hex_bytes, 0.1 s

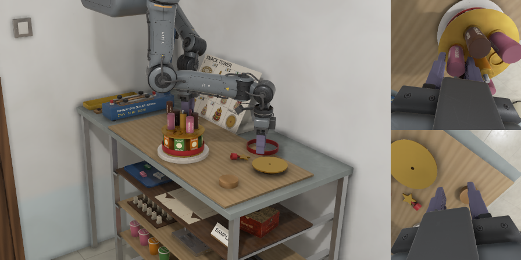R 240 779 1734, 0 100 0, -22 0 -98, 42. L -24 767 2042, 1 100 0, -41 0 -91, 37. Base. Camera 935, 0 38 92, 100 -1 0

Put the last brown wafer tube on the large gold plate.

8008008008008008008E17FB7F57A880080080087F800800800
